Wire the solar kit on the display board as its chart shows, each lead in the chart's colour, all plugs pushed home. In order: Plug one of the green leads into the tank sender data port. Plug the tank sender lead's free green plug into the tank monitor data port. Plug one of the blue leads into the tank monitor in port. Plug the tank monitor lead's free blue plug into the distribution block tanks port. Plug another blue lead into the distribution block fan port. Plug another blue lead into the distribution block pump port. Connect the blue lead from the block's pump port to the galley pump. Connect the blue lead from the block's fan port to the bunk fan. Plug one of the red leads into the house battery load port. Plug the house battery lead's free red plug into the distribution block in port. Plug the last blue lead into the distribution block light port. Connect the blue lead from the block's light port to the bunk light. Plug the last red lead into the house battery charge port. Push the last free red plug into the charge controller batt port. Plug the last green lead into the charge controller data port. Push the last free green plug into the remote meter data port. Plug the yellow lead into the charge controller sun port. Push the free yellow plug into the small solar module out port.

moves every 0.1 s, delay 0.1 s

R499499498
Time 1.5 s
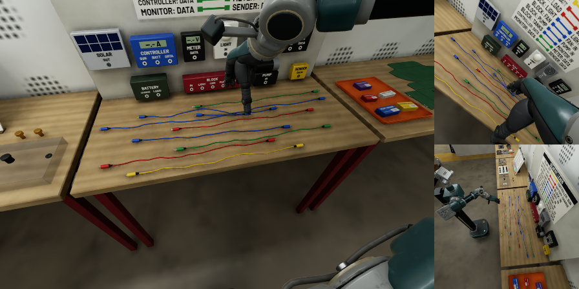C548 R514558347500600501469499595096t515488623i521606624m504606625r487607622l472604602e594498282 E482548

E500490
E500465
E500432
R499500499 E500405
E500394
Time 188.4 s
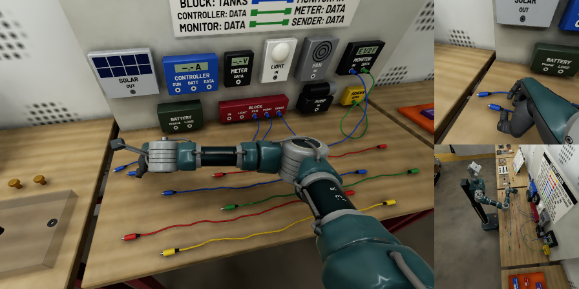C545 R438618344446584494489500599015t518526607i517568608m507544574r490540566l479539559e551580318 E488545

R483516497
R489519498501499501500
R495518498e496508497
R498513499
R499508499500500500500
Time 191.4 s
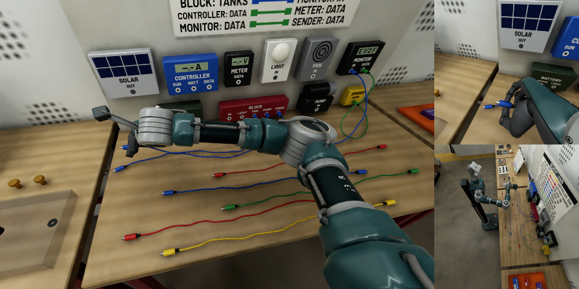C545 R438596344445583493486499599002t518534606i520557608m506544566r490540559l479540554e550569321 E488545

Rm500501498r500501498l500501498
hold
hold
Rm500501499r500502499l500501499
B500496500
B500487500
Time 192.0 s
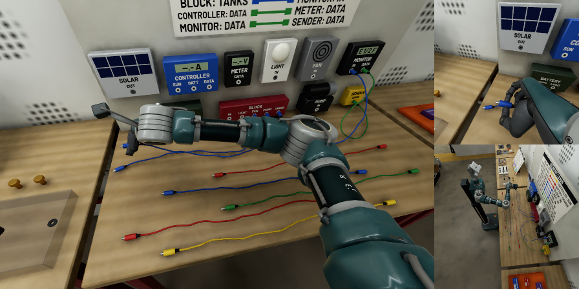C545 R438595344445583493486500599002t517534606i521557608m507545563r490542556l478541551e551568321 E488545

B500474500
B499462500
R504499500500500500500 B499454500
B499453500
B499459501
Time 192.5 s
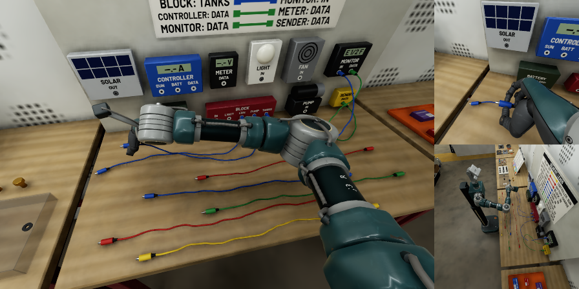C545 R439595344446584493486500599002t517534606i521557608m506546563r490543556l478542551e551568321 E488545

B500469501
B500481500
Rt503509496r499501500
hold
hold
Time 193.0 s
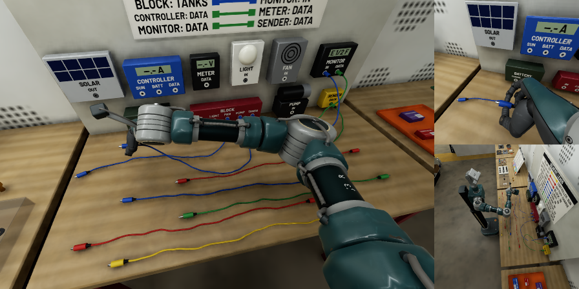C545 R437595344446584493486500599002t518534606i521557608m506546563r490543556l478542551e549568321 E488545

hold
hold
hold
hold
hold
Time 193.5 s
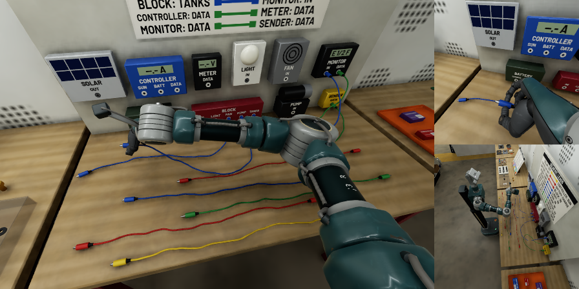C545 R439595344446584493486500599003t519534606i521557608m506546563r490543556l478542551e551568321 E488545

hold
hold
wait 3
R513500500499505500500
R528501501497510501500
R542502503496514502500
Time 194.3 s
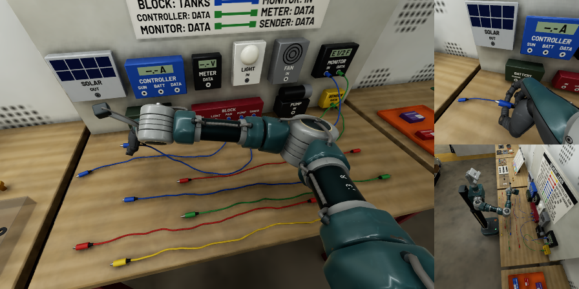C545 R439595344446584493487500599003t519534606i521557608m506546563r490543556l478542551e552568321 E488545

R550503503496517502500e538503491
R553503504495518502500t502510495i500490494e540500489
R553503503495518502500t502512494i500488493e538500487
R553503504495518502500t502514493i501487492
R553503504495518502500t502516491i501485490
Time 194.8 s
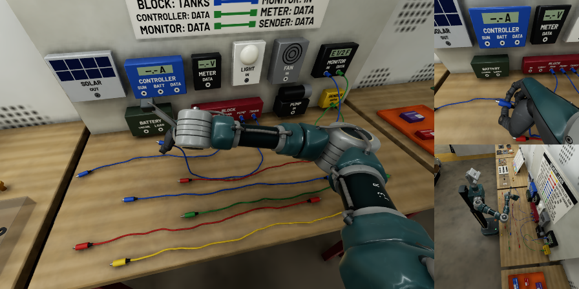C545 R466596347441581504519508598002t519534606i521557608m507546563r490543556l478542551e571569316 E488545

R553503504494519502500t502517490i502483489
R552503504494519502500t502519489i504483488e534496480
R552502505495518501500e534493479
R552503505495518501500t501517491i503484490e533494477
R552503505495519502500t500512494i502488493m500500499r500500499l500501499e531495476
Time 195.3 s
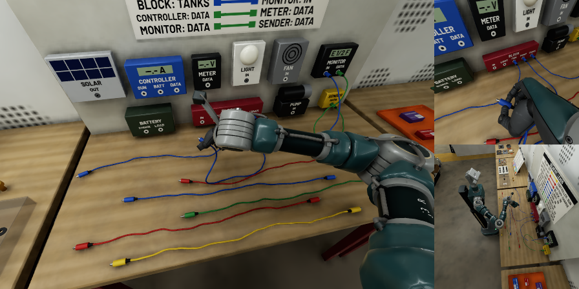C545 R495598351441579517550519585002t520535606i519556608m507546563r490543556l478542551e590569306 E488545

R552502505495519502500t500508497i502492496e529494475
R552503505495518502500i499491495e527492474
R552503506494518502500t501508496i497490494
R552502507495518502500i500491494l500499501
R552502507495519501500
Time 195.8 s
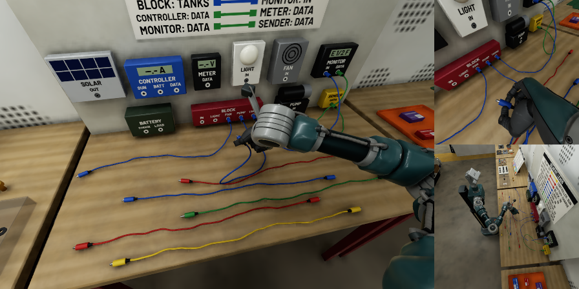C545 R524599355445579529574529561002t520534606i518557608m507545562r490543555l478542550e605565292 E488545

R552503508495519501500
R551503509495518502500
R551503510495518502500
R550504510495519502500
R550504512495518502500
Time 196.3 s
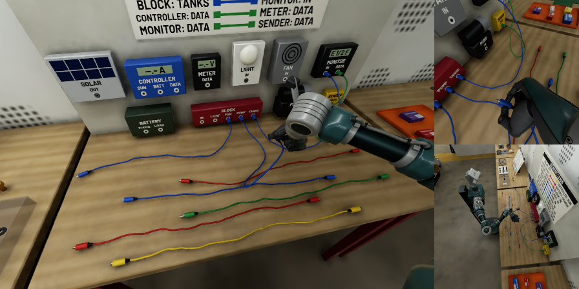C545 R549601359453580538587536533002t520534606i519557608m507545562r490543555l477542551e614562281 E488545

R550504514496516501500
R549505518497510500500
R548507522499504500500e503495495
R543509529t500509496i502490495m500500501l501500500
R536512535t500511495i502488493
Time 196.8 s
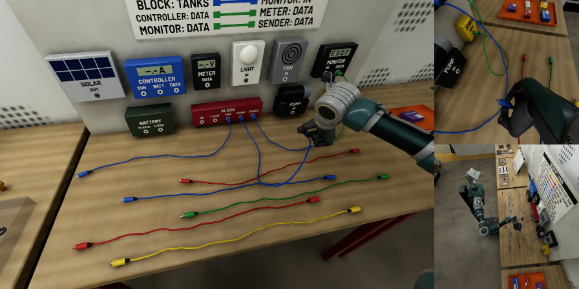C545 R577604368461582542591541507002t520534606i519557608m507545562r490543555l477542551e617559276 E488545

R522516543t500513493i502486491
R510519548t501515492i501484490
R499520549t502517491i503483489
R493520545t501520489i504481488
R491516533e473508529
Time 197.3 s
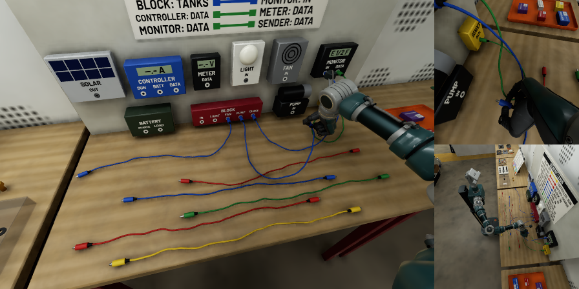C545 R591614392460581542591541506002t519534606i519556608m507546563r490543555l478542551e607566289 E488545

R493510519i504481487
R496504509
R497502504t502518490i504482488
R498500501t501514493i503486491m500500499
Rt500509496i502490495l500501499
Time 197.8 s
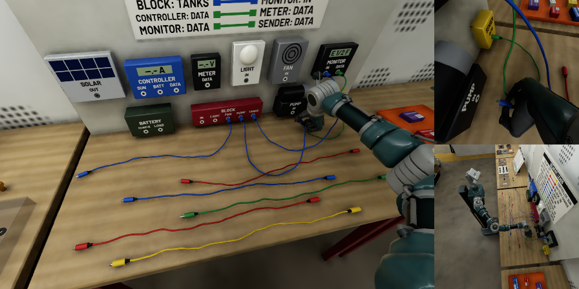C545 R588619403461581543591541506002t518535606i519557608m507546563r490543555l478542551e599568298 E488545

hold
hold
Rl501500501
hold
R498499498
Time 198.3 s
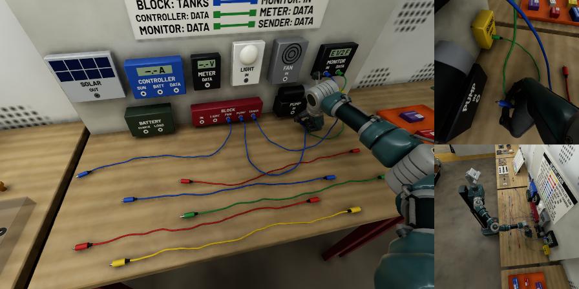C545 R588619403461581543591540506002t518534606i520557609m507545562r490543555l478542550e599568298 E488545

hold
hold
hold
R497500509500499500500
R494501520500498500500
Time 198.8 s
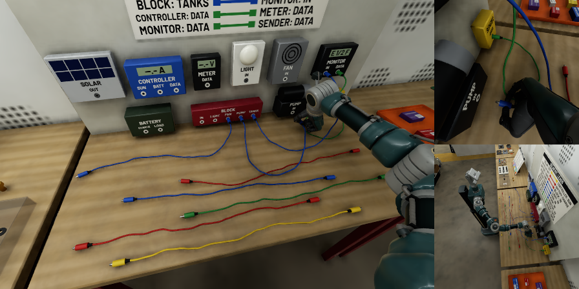C545 R588619403461581543591540507002t518534606i520557609m507545562r490543555l478542551e599568298 E488545

R493501521501498500500
R495500515t501512494i501487492m500500501
R498499507t501511495i501488493
R498498503t501510495i500489493
Ri498490494
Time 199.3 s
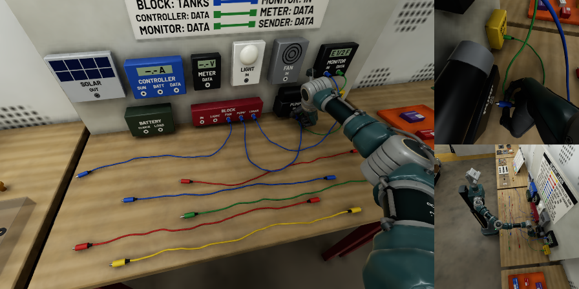C545 R586620412460581542591541509002t517534606i523556609m507545563r490543555l478542551e591569305 E488545

R499499499
hold
hold
hold
R500501499
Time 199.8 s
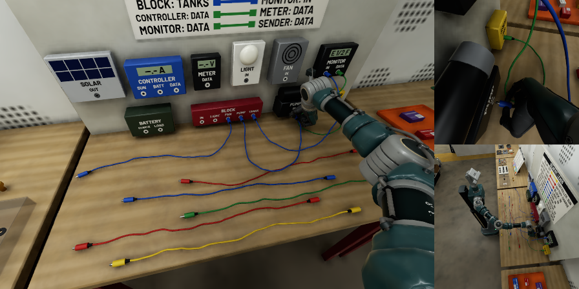C545 R586620412460581543591541509002t517534606i520557609m507546563r490543555l478542551e590569305 E488545

R501503499500501500500
R501502499
R500500499
hold
hold
hold
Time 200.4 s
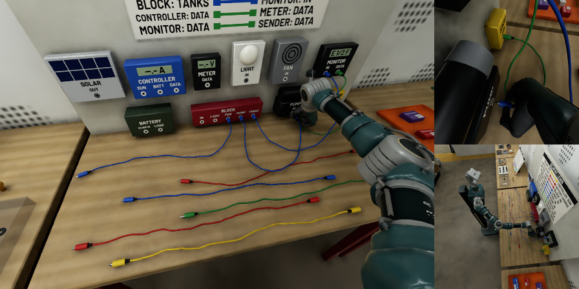C545 R587621412460581543591541508002t517534606i520557609m507546563r490543555l478542551e590569306 E488545

R499499500
R498499501
R498499502
R498499503
R498498502
R498498501
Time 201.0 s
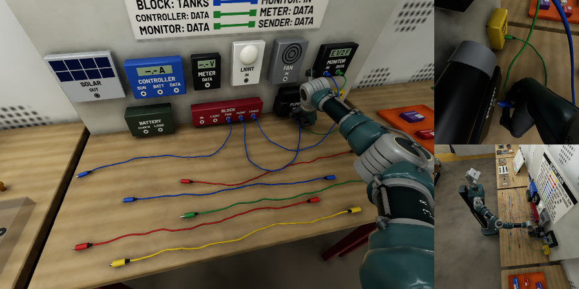C545 R586621414460581543591541508002t517534606i520557609m507546563r490543555l478542551e588569307 E488545

R499497500
R498495500t502512494i501487492
R498494500t503514493i502486491
R498494501t503516492i501484490
Rt504518490i502482488
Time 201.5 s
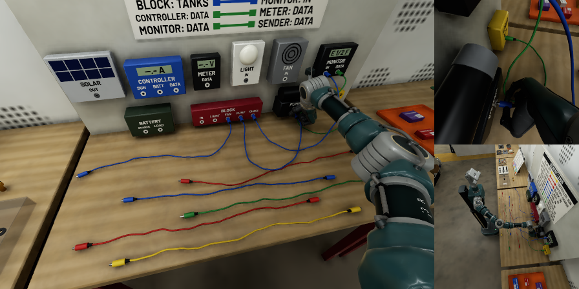C545 R586620415460581543591541508002t516534606i520557609m507546563r490543555l478542551e587569308 E488545

R498498500t504519489i504481487
Rt504520488i504480486
hold
hold
R497498501
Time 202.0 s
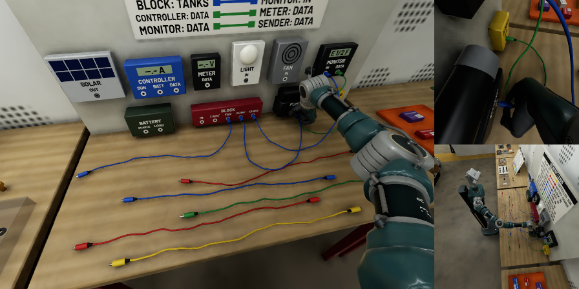C545 R586620415460581543591541508002t515535606i519556608m507546563r490543555l478542551e586569308 E488545

R496497502
R496496504501500500500
R495497506
R495497506
R496496506
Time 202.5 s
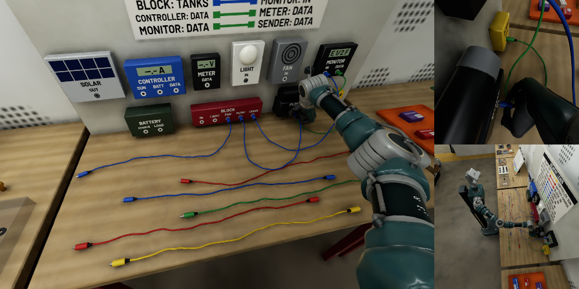C545 R586620416460581543591541507001t514535606i519556608m507546563r490543555l478542551e585569309 E488545

R496496506
R495498505
hold
R495498504
R495497504
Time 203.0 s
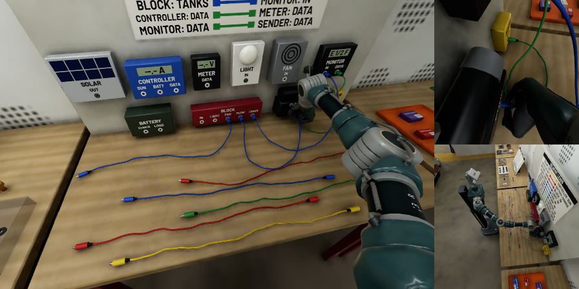C545 R586620418461581543591540507001t513535606i519556608m507546563r490543555l478542551e583568311 E488545

hold
R495497504
hold
hold
R495497502t507518490i503483489r500500501l501499501
R496497499t506509495i501492494m500498504r500499502l501498503
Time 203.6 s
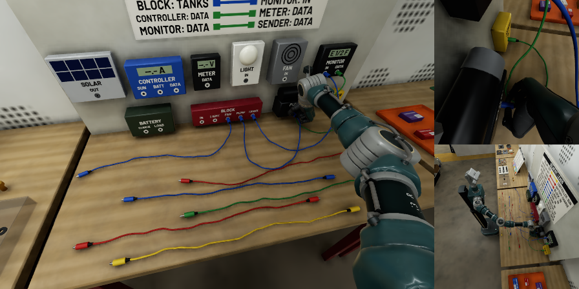C545 R586620418461581543591540507001t512535605i519556608m507546563r490543555l478542551e582568311 E488545

R496497498t505497500i499505499m500498508r500499505l501498506
R497497497t504491501i499511500m500499510r500498505
Rt503490501i499510500r500499505l500499503
R499496495i499508500m500500503l500500502
R498489489t501498500i500502500m499500503r500500502l500500502
